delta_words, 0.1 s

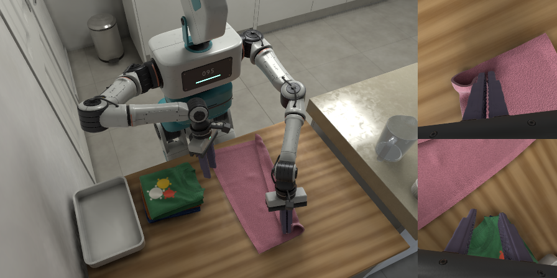R -16 980 652, 13 97 -20, -39 -13 -91, 40. L 253 1129 494, 11 94 -32, -99 7 -13, 5. Base. Camera 1952, -2 78 63, 100 2 0

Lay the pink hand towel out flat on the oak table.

R right 0 L right 2 up 5 away 1 tipleft 1 open 2 B500500500
